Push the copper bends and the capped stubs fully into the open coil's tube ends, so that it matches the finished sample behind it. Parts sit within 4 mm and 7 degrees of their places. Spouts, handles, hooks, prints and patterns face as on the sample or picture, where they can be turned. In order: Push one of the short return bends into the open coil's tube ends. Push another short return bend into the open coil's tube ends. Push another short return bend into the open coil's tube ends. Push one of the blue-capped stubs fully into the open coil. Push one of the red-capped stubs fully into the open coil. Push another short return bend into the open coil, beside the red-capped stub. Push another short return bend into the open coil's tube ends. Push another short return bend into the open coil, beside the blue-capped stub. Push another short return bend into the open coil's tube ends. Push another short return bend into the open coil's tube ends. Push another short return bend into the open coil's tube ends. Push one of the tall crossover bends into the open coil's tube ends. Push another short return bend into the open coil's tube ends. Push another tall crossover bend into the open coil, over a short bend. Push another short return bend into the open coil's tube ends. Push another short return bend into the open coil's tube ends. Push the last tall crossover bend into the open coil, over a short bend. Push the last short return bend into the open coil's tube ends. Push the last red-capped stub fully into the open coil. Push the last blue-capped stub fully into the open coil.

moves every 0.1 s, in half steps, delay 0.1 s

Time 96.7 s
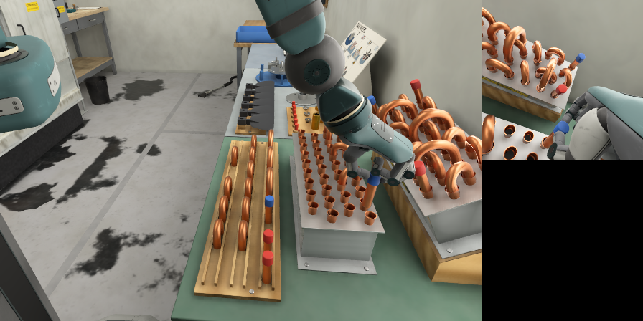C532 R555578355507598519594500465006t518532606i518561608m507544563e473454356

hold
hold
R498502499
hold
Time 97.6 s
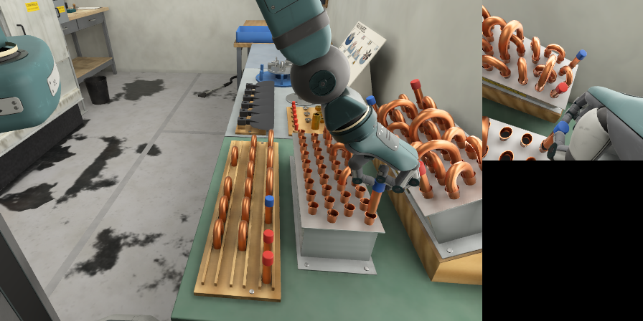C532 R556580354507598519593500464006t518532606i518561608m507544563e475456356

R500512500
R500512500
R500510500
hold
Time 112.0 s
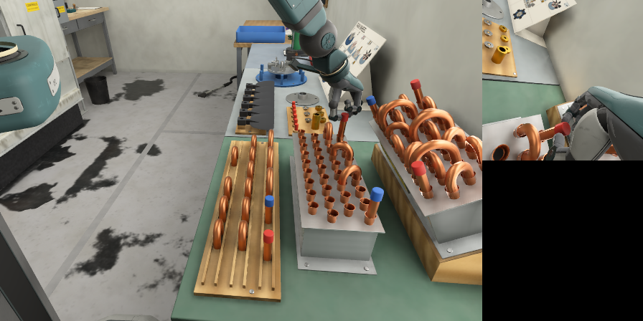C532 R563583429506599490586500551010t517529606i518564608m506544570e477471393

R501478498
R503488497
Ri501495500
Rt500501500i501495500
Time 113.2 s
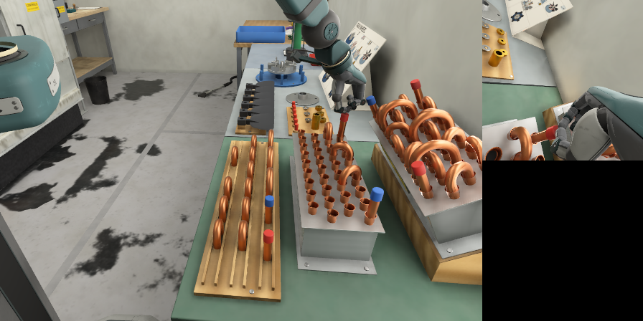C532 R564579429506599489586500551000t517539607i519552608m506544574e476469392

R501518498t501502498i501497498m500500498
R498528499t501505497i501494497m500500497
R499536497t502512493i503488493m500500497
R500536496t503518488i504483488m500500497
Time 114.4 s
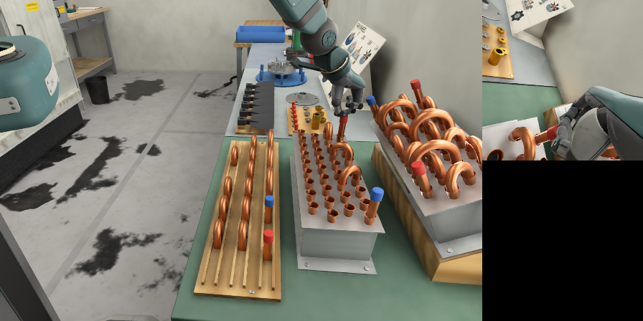C532 R565581430508599490586498551000t518540605i520551606m507544565e477472393

R498522495m500501498
R499508497498500504500t503518489
R501498498t502512493i502490494m500500502
R501492498t501499498i500503499m500500504
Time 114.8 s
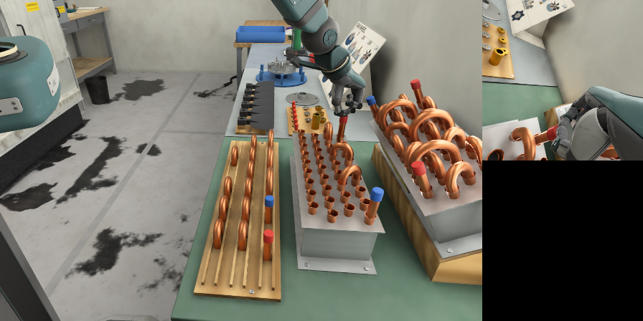C532 R565581430506599490586500551000t518540605i520550606m507545563e476471393

R499488497498498499500t500490502i498513501m500499510
R496492500496494500500t500494501i499509501
R481498509487482501500t499488502i498513502
R465500520478466501500
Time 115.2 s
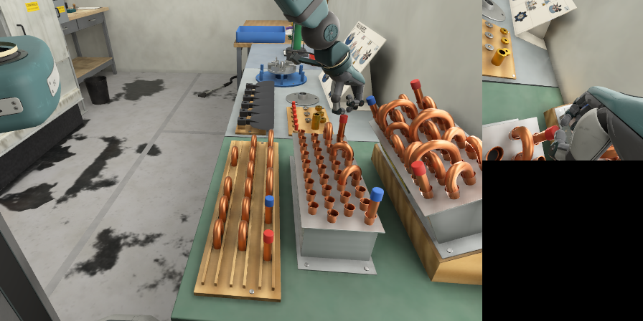C532 R564579430506599487584502554003t518534606i518560607m507543572e476469393

R446500529466448503500m500500502
R431500534459432504500
R423502539456422505500
R420504540458418506500
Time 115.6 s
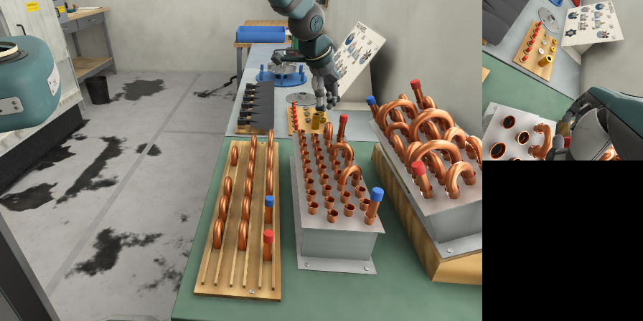C532 R551579435515593466553521582013t517527606i517567608m507543574e472466397

R419504537460416507500
R419504537462416508500
R420508536466414507500
R419518533468412508500
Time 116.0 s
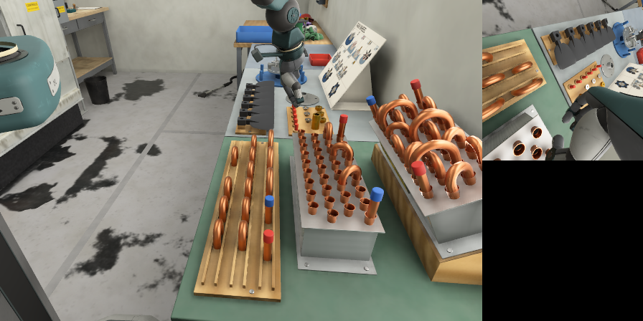C532 R535580443538582457495548587014t517527606i517567608m507543575e466462404

R419538533470412509500
R420558531472412510500
R422578530476412511500
R427586528477414512500
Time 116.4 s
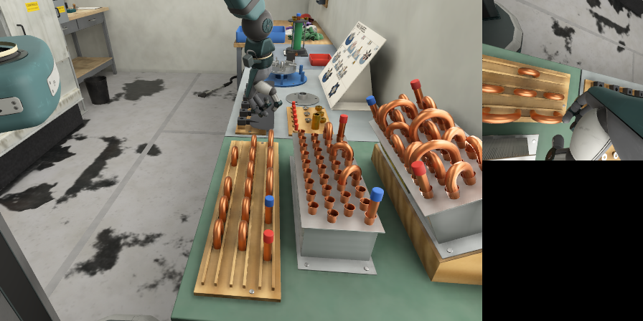C532 R518589450558577472442562553014t517527606i517567608m507543575e462464413

R439576522482428512500
R454558517490446509500
R472534510493468506500
R490516504497484503500
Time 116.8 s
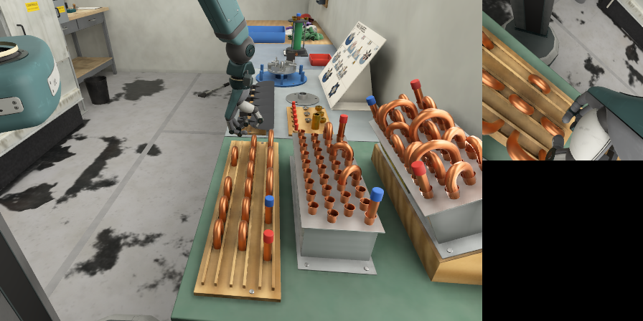C532 R506605456560579493421561511014t517527606i517567608m507543575e460475421

hold
R500500500
hold
hold
hold
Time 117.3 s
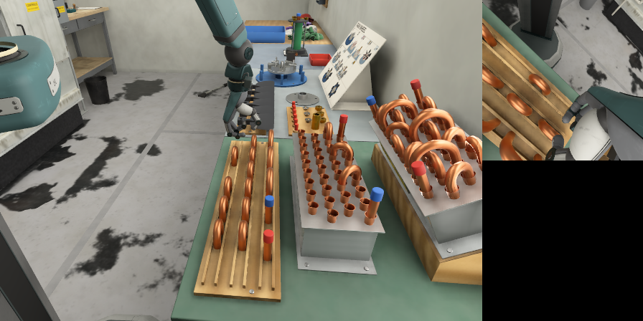C532 R505606456560580495420560507014t517527606i517567608m507543575e459476422

R504504500
R507510499
R514518497
R518524499t500505500i500495500
R515520500
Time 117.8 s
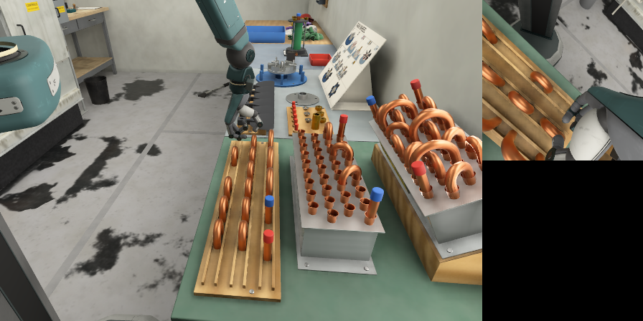C532 R507608456560580494420560507014t517527606i517567608m507543575e460479422

R510514498i500495500
Ri500495500
Rt500501500i501495500
R500500500t500502500i501495500
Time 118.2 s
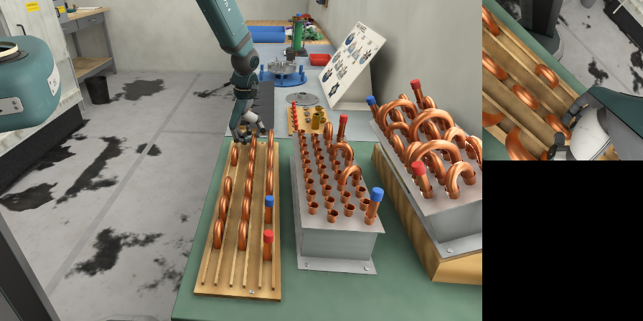C532 R509611456560580494420560507006t517532607i518561608m507543575e462483422

Rt501501498i501497498m500500499
Rt501509495i502491494m500500497
Rt502516490i503485489
Rt502518490i503484489m500500497
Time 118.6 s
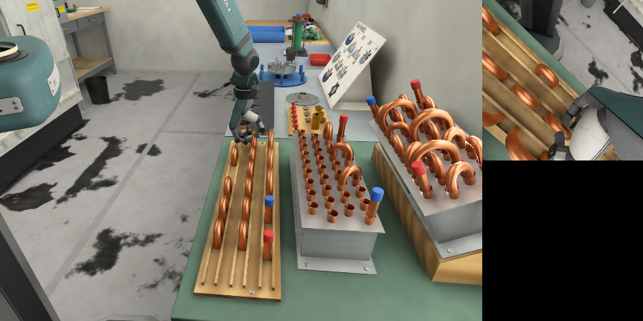C532 R509611456560580494420560507004t518532606i519558607m507544574e462483422

Rt502518491i503482490m500500497
Rt502518491m500500497
Ri503482489m500500497
R500498500t502518490m500500497
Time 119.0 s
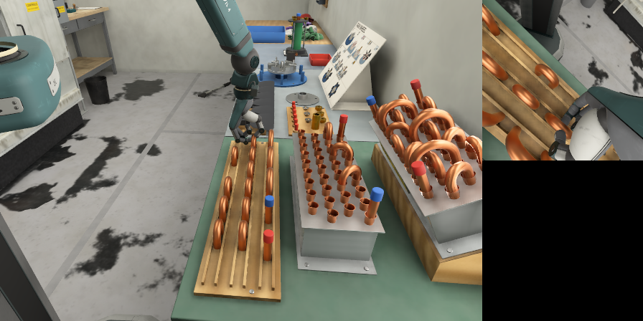C532 R509611456560580494420560507002t518534605i519557608m507544570e462483422

R500492500
R501482498i503482488m500500497
R506456496
R515430491m500500497
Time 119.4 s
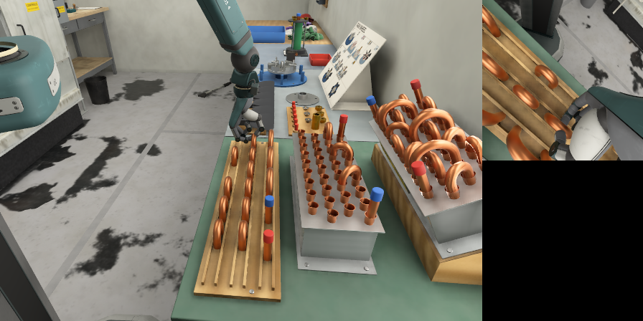C532 R509609456560580495420560507001t517534606i519557608m507544566e462481421

R534408475
R555398458
R577396441m500501499
R590406432
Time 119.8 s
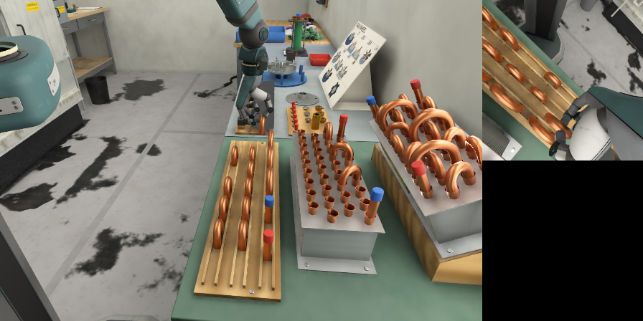C532 R516590451560580495421560507001t517534606i519557608m507544564e462468415

R598428428
R600454427
R598478427
R598496428
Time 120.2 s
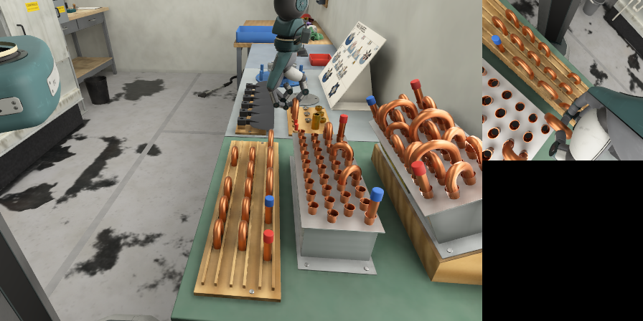C532 R537574435560580495420560507002t517534606i519557608m507545563e468463403

R592510432
R584520436
R564536451
R541548470
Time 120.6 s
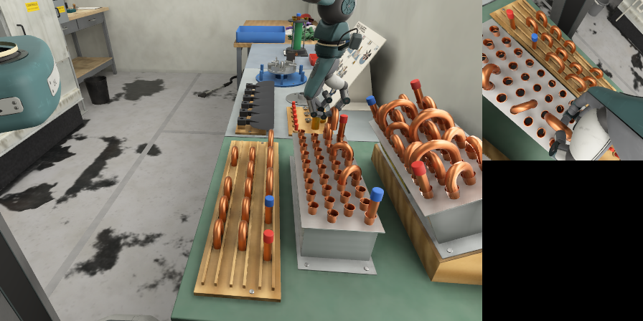C532 R557576420559580494420560507002t517534606i519557608m507545563e477475395

R519540486
R506522496
R500508500
hold
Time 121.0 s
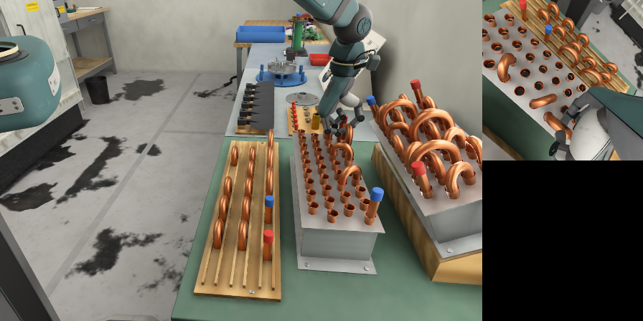C532 R563584416560580494420560507002t517534606i519557608m507545563e481485393

hold
R499502502501502498500
R498504504502504496500
R500506504502504496500
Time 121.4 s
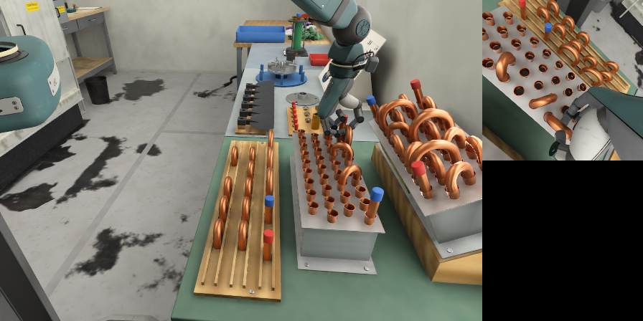C532 R563584416561579494421561508002t517534606i519557608m507545563e481485393

R501510503501504498500
R500514500501502498500
R500514500
R500508500
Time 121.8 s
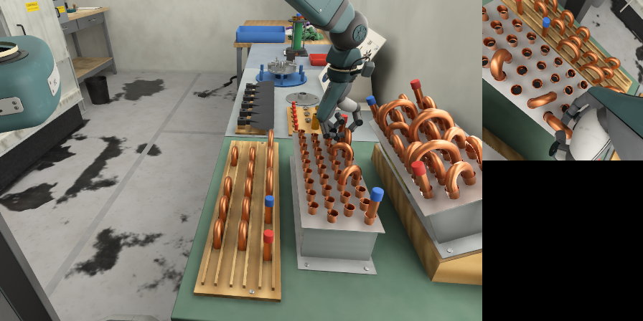C532 R563587416562578493422562510002t517534606i519557608m507545563e481485393

R500506500
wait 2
R500506500
R500510500
R500518500
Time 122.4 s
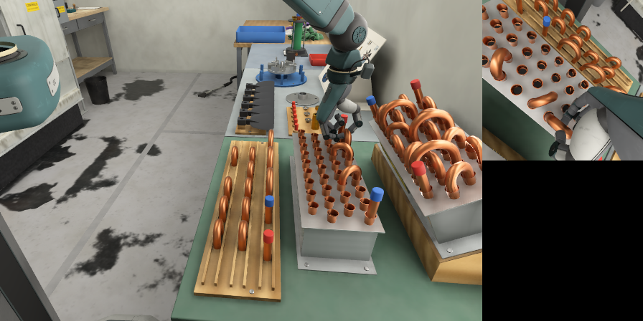C532 R563587416562578494423562510002t518534605i519557607m507545563e481486393

R500524500t503518490
R500528500
R500530500
R498526499
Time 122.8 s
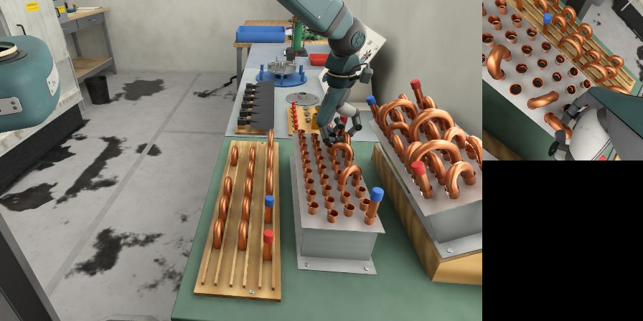C532 R563590416562578494423562510002t518534605i519557607m507545563e481488393

R498526499
hold
R498526499
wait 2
R498520499t500510496i501491496
R500514500t500501500i500499500
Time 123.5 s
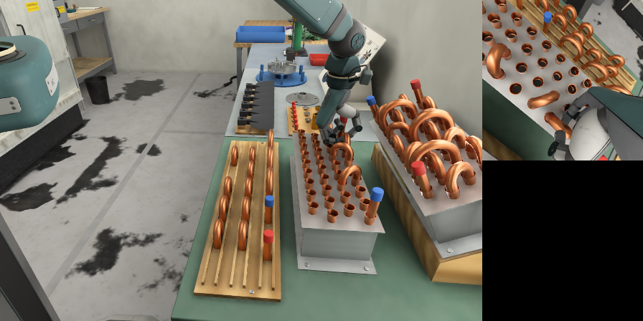C532 R563590416562578494423563510002t518534605i519556606m507545563e481489393

R500508500t500498500i500502500
R502504501t500495501i500503500
R500502500t500493501i500507500m500499503
R497498501t499493502i499508500m500500506
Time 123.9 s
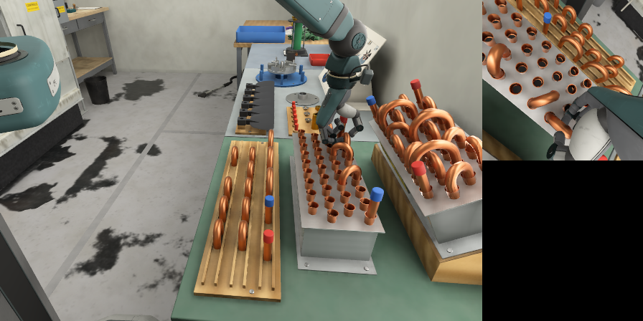C532 R564590416562578493422562510007t518530605i519559607m507545563e481488393

R493488501t499496501i499506501m500498507
R486482503t499501500i499502501m500499507
R481478503m499500505
R480480502m499501504
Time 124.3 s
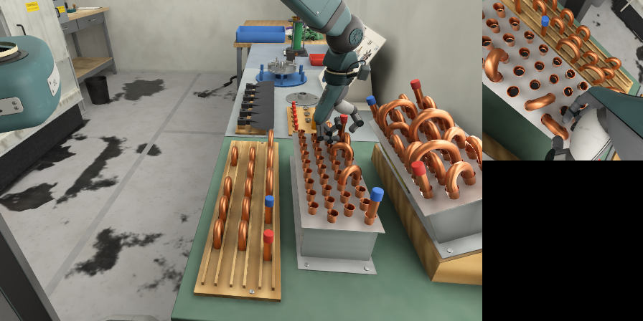C532 R561588417562578494422562510014t517526607i518566608m507543571e481485393

R472486505
R458494513t500499500i500501500m500500501
R432500523499498502500t500499500
R407500530
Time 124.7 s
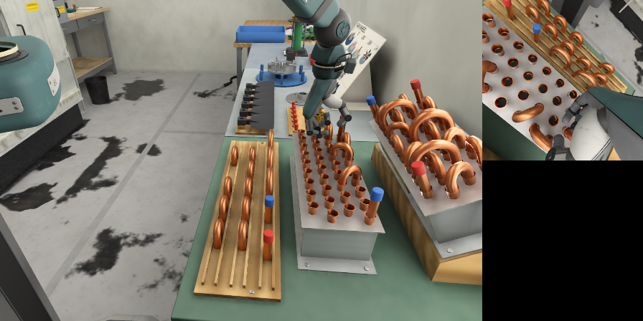C532 R553585419562578494422562510013t517527606i518566608m506543574e478476394

R392500535
R387502537499498502500
R384506538
R384514538498498504500
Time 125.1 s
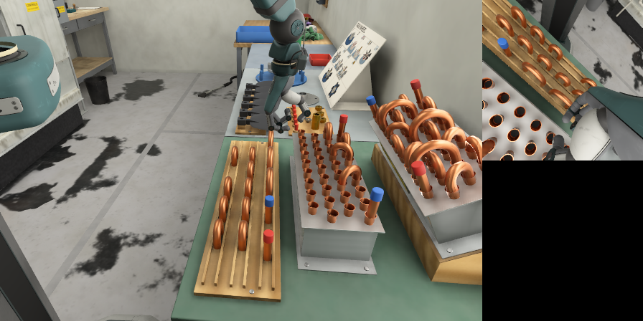C532 R530585427562579495422562509014t517527606i518567608m506543574e469463400

R384536538
R384558538
R392570535499498502500
R407572530
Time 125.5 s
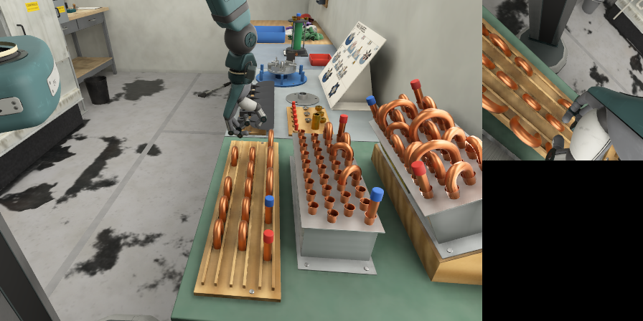C532 R504595435561579495421561508014t517527606i518567608m506543574e461459409

R433558519
R460536511
R482516506
hold
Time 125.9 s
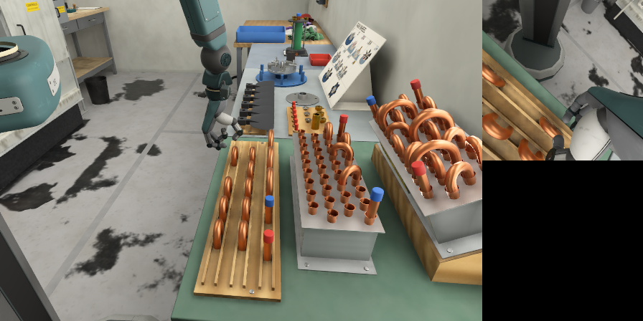C532 R491605439560580495421560507014t517527606i518567608m506543574e458465417

R500500500
R500500500
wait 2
R503504499
R507510499
R514518497
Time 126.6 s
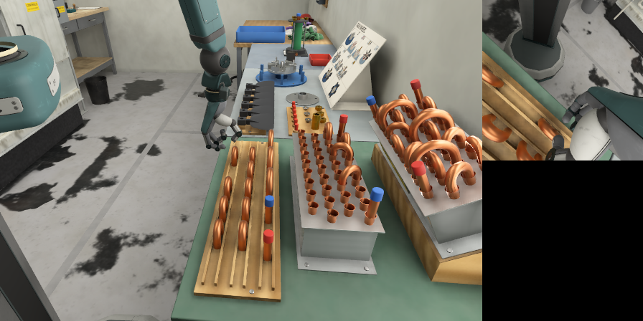C532 R491606439560580495421560507014t517527606i518567608m506543574e458466418

R519524497t500505500i500495500
R516520498
R509512499i500495500
R504506500i501495500
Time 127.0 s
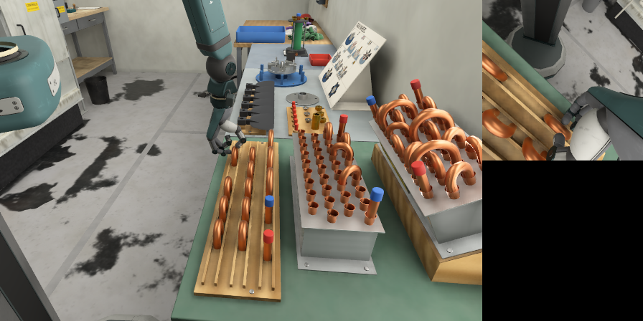C532 R495611438560580495421560507008t517530606i518563608m506543574e460470418

Ri501495500
Rt501502500i501495500
Rt501499500i500499500
Rt501506497i501494496m500500499
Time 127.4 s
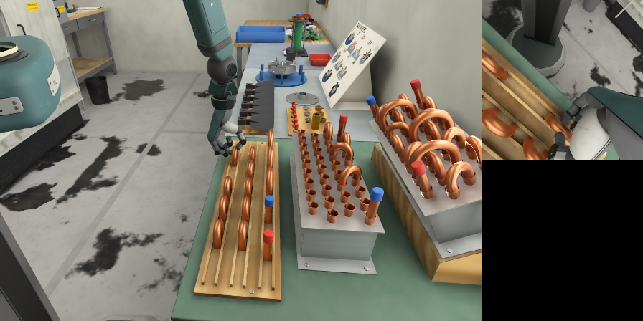C532 R495611438560580495421560507005t517532607i519559609m506543574e461471418

Rt501514492i502487491m500500497
Rt502519489i504483488
Rm500500497
Rt502518491i504482489m500500497
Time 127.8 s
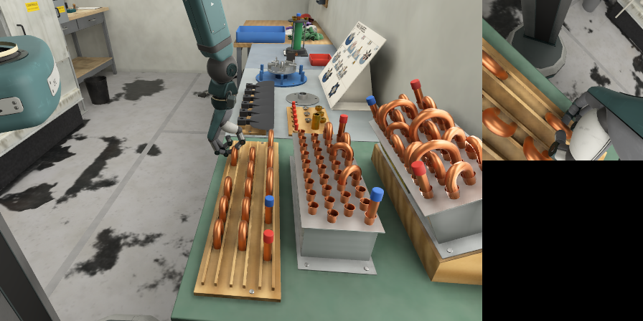C532 R495611438560580495421560507001t518534605i518558607m506543571e461471418

Rm500500497
Rm500500497
R500494500m500500497
R501482498499502502500
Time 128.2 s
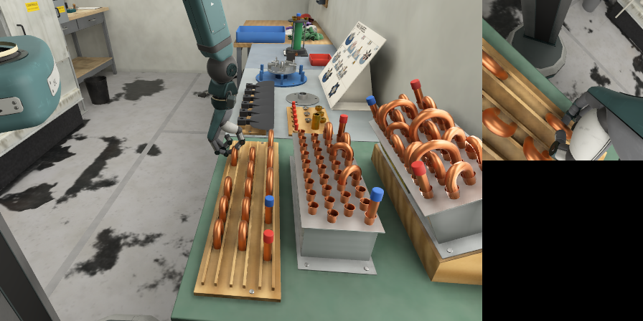C532 R495611438560580495421560507001t518535605i518558607m506543568e461471418

R506456496499508502500m500500497
R515430491500520500500
R533410479500544500500
R549404466500566500500m500501498
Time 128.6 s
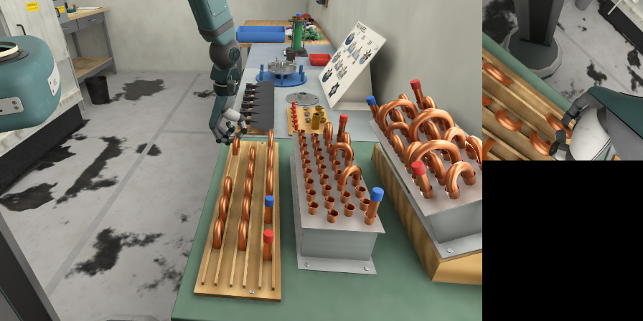C532 R497599437559580488422560517001t518535605i518558607m506543564e459464415

R565418460500580500500
R573440455500590500500
R576466454500594500500
R577488452500594500500
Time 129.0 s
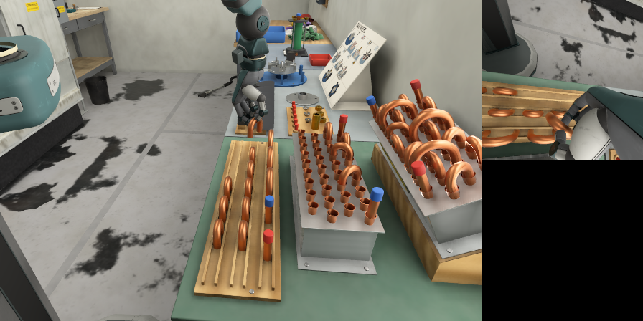C532 R511583426541580455447560559002t518535605i518558607m506544563e461455405

R578498448500594500500
R579500447500594500500
R577500446500594500500
R575500447500592500500
